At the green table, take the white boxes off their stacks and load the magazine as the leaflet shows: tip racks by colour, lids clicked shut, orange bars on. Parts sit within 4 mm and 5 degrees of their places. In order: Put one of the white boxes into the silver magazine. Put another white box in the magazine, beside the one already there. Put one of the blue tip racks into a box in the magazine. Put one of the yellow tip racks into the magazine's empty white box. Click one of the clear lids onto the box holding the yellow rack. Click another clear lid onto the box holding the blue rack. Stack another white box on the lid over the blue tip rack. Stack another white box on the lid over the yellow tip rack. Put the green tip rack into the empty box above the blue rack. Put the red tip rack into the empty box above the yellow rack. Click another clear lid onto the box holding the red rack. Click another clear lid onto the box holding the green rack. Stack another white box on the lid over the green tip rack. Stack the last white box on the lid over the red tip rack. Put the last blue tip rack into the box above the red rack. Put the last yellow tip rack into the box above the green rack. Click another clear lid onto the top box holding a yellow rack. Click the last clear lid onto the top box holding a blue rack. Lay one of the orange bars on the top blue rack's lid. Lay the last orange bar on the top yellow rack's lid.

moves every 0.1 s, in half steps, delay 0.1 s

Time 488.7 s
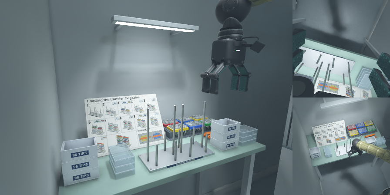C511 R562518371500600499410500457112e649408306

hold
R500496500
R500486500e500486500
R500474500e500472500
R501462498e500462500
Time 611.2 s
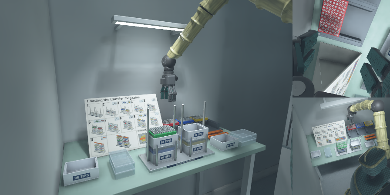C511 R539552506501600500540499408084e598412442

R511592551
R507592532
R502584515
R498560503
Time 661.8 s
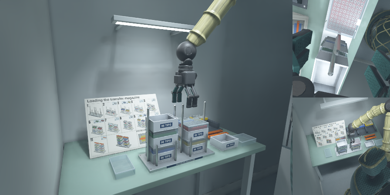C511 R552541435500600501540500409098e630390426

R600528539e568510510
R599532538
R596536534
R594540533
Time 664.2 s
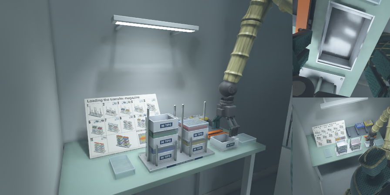C511 R608583457501600501541500409098e639410445

R498516499
R498534499
R500546500e471538529
R500548500e516550535
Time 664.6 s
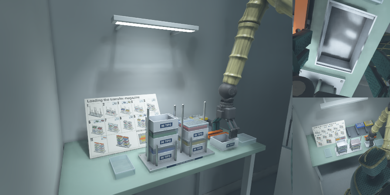C511 R608587457501600501540501409098e633412448

R503542499e528548531
R503530499e517534522
R497518501500500500500e512522514
R498508499
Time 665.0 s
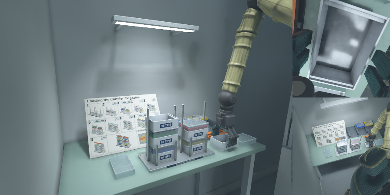C511 R608597457501600501541500409098e636423455

hold
hold
hold
R498500499500500500470
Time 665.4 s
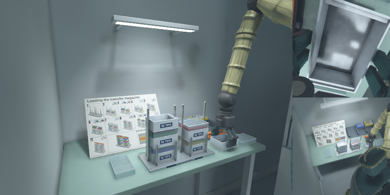C511 R609598457501600501541500409098e637423455

hold
hold
hold
hold
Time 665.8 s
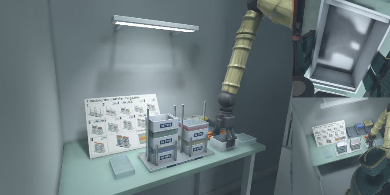C511 R608598457501600501541500409081e637424455

hold
R498488499
R498472499
R498448499e479446464
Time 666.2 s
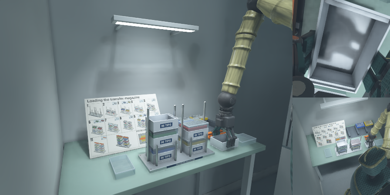C511 R608596457501600501541500409081e635420453

R500426500
R500408500e541424443
R499398497e558422434
R501394498e556424426
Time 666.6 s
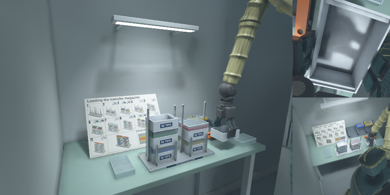C511 R608579457501600501540501409081e641404441

R499394497e554428421
R495394497e568438422
R490394497
R482396494e556452426
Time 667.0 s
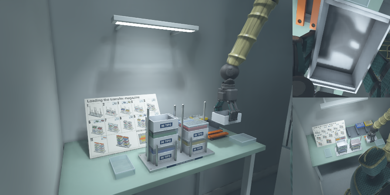C511 R608556456501600501540501409081e655391424

R470398491e511446423
R453404486e460436418
R438412479e425434415
R425426474e420448427
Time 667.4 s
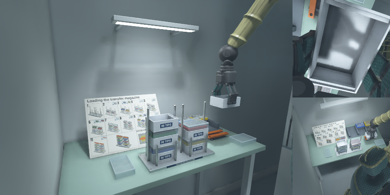C511 R601535454501600501540500409081e649377406

R419438472e433464444
R412454471
R405468471
R398484467
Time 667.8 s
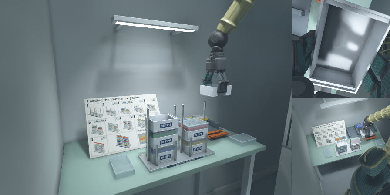C511 R583523448501600501540500409081e635371396

R397496466
R411514470
R430528477
R462532486
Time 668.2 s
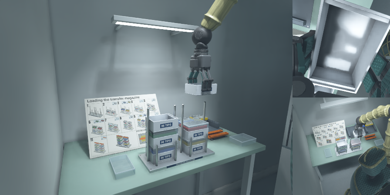C511 R563524441502600501541500409081e620372397

R485528494
R499516497
hold
hold
